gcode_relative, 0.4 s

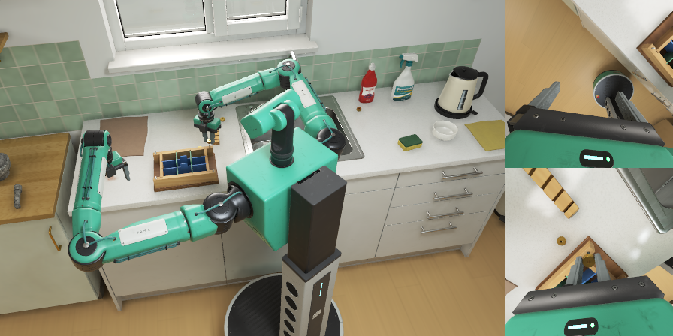R 594 -54 108, 0 0 -100, -90 -44 0, 23. L 465 443 256, 0 0 -100, 0 -100 0, 110. Base. Camera -728 727 1408, 57 -44 -70, -63 -78 -2

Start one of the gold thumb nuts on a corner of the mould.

T1 G91 G1 X1.1 Y1.0 Z-12.6 A0.0 B0.0 C0.0 S0.3
